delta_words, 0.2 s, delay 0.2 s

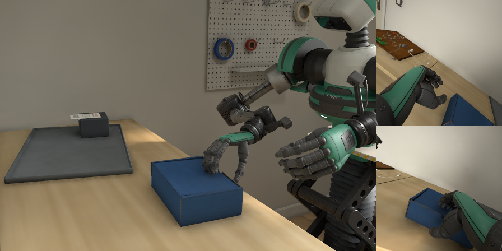R 102 362 873, -26 83 -49, -81 -47 -36, 62, tips 15 8 125, 21 86 125, 4 85 125, -12 87 122, -27 89 109. L 198 241 692, -86 41 31, 35 0 94, 26, tips 15 -26 125, 21 -67 126, 4 -67 125, -13 -68 122, -28 -69 110. Base. Camera 430, 0 26 97, 100 -1 0

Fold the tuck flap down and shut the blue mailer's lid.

R left 1 down 14 away 4 tipaway 0 close 1t500500500i500501500m500498500r500498500l500499499 L right 0t500500500i500500500l500500500 B500500500
